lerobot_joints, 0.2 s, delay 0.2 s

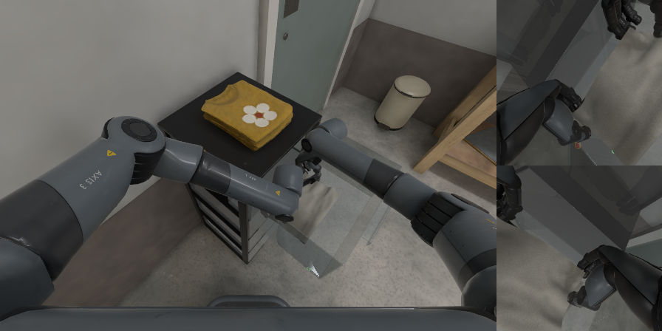R joints 37 36 -51 71 56 -66 -16, 573 -230 697, -30 -35 -89, 58 67 -46, 40, tips 17 19 124, 26 75 124, 6 76 125, -15 75 121. L joints 72 12 -107 86 66 -66 132, 418 -100 702, -42 -21 -88, -73 -50 47, 40, tips 17 -19 124, 26 -75 125, 6 -75 125, -15 -75 121. Torso joints 661. Base. Head 0 55. Camera 122 0 1405, 57 0 -82, 0 -100 0
{"right_j1.pos": 36.9, "right_j2.pos": 35.9, "right_j3.pos": -51.2, "right_j4.pos": 70.7, "right_j5.pos": 55.7, "right_j6.pos": -66.1, "right_j7.pos": -15.8, "right_grip.pos": 41, "right_thumb_x.pos": 16.8, "right_thumb_y.pos": 19.2, "right_thumb_z.pos": 123.9, "right_index_x.pos": 26.1, "right_index_y.pos": 74.8, "right_index_z.pos": 124.4, "right_middle_x.pos": 5.6, "right_middle_y.pos": 75.5, "right_middle_z.pos": 124.6, "right_ring_x.pos": -15.1, "right_ring_y.pos": 74.9, "right_ring_z.pos": 121.3, "left_j1.pos": 72.5, "left_j2.pos": 12.1, "left_j3.pos": -106.8, "left_j4.pos": 86.0, "left_j5.pos": 65.5, "left_j6.pos": -65.7, "left_j7.pos": 131.8, "left_grip.pos": 41, "left_thumb_x.pos": 17.0, "left_thumb_y.pos": -19.0, "left_thumb_z.pos": 123.6, "left_index_x.pos": 26.1, "left_index_y.pos": -74.9, "left_index_z.pos": 124.5, "left_middle_x.pos": 5.6, "left_middle_y.pos": -75.2, "left_middle_z.pos": 124.5, "left_ring_x.pos": -15.1, "left_ring_y.pos": -75.1, "left_ring_z.pos": 121.1, "t1.pos": 660.8, "forward.pos": 0.0, "left.pos": 0.0, "turn_left.pos": 0.0, "pan.pos": 0.1, "tilt.pos": 54.9}

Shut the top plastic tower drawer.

{"right_j1.pos": 36.8, "right_j2.pos": 36.5, "right_j3.pos": -50.4, "right_j4.pos": 72.1, "right_j5.pos": 56.3, "right_j6.pos": -66.4, "right_j7.pos": -15.8, "right_grip.pos": 48, "right_thumb_x.pos": 17.2, "right_thumb_y.pos": 15.5, "right_thumb_z.pos": 123.8, "right_index_x.pos": 26.4, "right_index_y.pos": 78.1, "right_index_z.pos": 124.3, "right_middle_x.pos": 5.6, "right_middle_y.pos": 78.9, "right_middle_z.pos": 124.5, "right_ring_x.pos": -15.4, "right_ring_y.pos": 78.4, "right_ring_z.pos": 121.3, "left_j1.pos": 73.2, "left_j2.pos": 12.9, "left_j3.pos": -106.5, "left_j4.pos": 87.4, "left_j5.pos": 65.0, "left_j6.pos": -66.5, "left_j7.pos": 132.6, "left_grip.pos": 49, "left_thumb_x.pos": 17.0, "left_thumb_y.pos": -14.8, "left_thumb_z.pos": 123.5, "left_index_x.pos": 26.4, "left_index_y.pos": -78.1, "left_index_z.pos": 124.4, "left_middle_x.pos": 5.6, "left_middle_y.pos": -78.7, "left_middle_z.pos": 124.5, "left_ring_x.pos": -15.4, "left_ring_y.pos": -78.3, "left_ring_z.pos": 121.0, "t1.pos": 660.9, "forward.pos": -0.1, "left.pos": 0.0, "turn_left.pos": 0.0, "pan.pos": 0.2, "tilt.pos": 55.0}
